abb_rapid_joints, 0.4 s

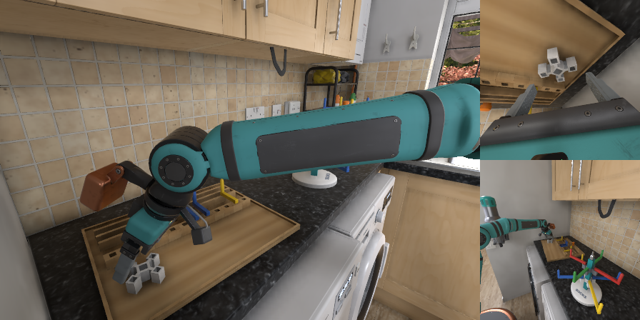R joints -58 14 85 -5 52 10, 530 709 66, 32 38 -87, -77 64 0, 96. Base. Camera 132 698 363, 85 -43 -31, -46 -89 -2
MoveAbsJ [-57.5,14.0,84.6,-5.1,51.6,9.5], vmax, fine, tool0;
g_MoveTo 96.4;
Set_base [0.0,0.0,0.0];

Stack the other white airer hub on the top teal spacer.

MoveAbsJ [-57.5,14.1,85.2,-5.0,50.8,9.5], vmax, fine, tool0;
Set_base [0.1,0.1,0.0];
